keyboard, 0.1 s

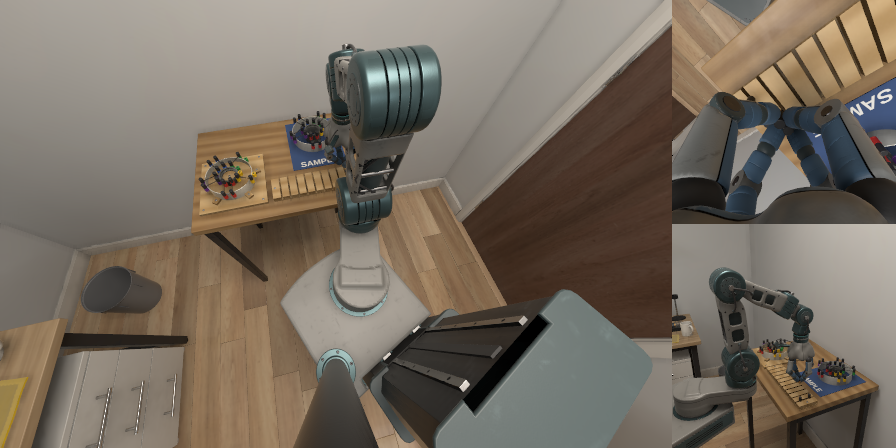R 22 564 533, 3 100 2, -39 0 92, 17, tips 0 -19 156, 11 0 157, 0 18 157, -11 0 156. Base. Camera 652, 0 89 46, 100 0 0

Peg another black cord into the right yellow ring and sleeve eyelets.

> a22 r4 s1 q6 x15
